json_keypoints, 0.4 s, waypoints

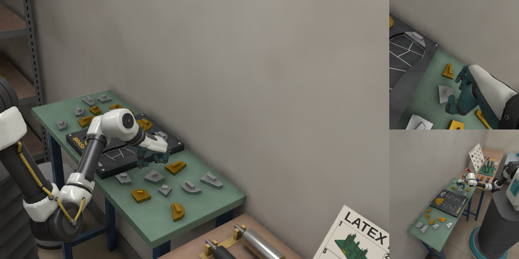R 418 -378 55, 6 -4 -100, 77 -63 7, 22, tips 17 21 107, 17 73 108, 6 44 74, -10 40 66, -21 39 60. Base. Camera -569 -862 829, 81 30 -50, 38 -92 7
{"arm": {"points": [410.9, -372.6, 175.0, 401.5, -364.1, 53.8, 434.1, -391.0, 56.8], "thumb": [17.2, 21.0, 106.7], "index": [16.5, 72.7, 107.8], "middle": [6.5, 44.0, 73.7], "ring": [-9.8, 39.9, 66.3], "little": [-21.4, 39.2, 59.7]}, "base": [0.0, 0.0, 0.000]}

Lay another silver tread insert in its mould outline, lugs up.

{"arm": {"points": [410.7, -376.6, 153.1, 401.0, -367.9, 31.9, 433.8, -395.0, 34.8], "thumb": [17.1, 20.9, 106.7], "index": [17.1, 72.5, 107.2], "middle": [6.5, 44.0, 73.8], "ring": [-9.8, 39.9, 66.4], "little": [-20.7, 39.0, 59.2]}, "base": [0.1, 0.4, 0.001]}
